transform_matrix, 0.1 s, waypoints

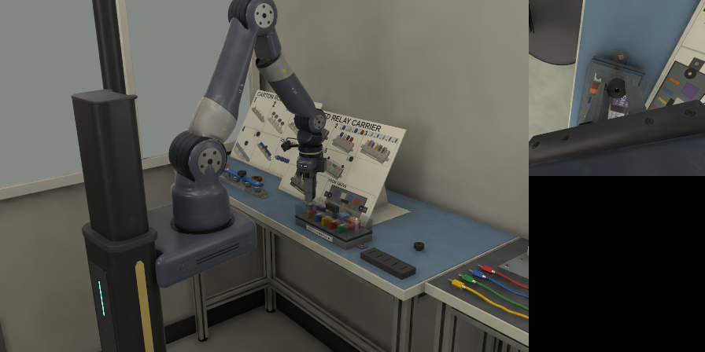R 414 -39 84, 0 0 -100, 90 44 0, 25. Base. Camera -637 -1034 636, 63 71 -32, 74 -67 -3
matrix: -0.442 0.897 0.001 0.414 0.897 0.442 0.001 -0.039 0.001 0.001 -1.000 0.084; gripper: 0.025
base: 0.000 0.000 0.000

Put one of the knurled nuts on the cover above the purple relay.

matrix: -0.189 0.982 -0.001 0.415 0.982 0.189 0.001 -0.039 0.001 -0.001 -1.000 0.083; gripper: 0.000
base: 0.000 0.001 0.000
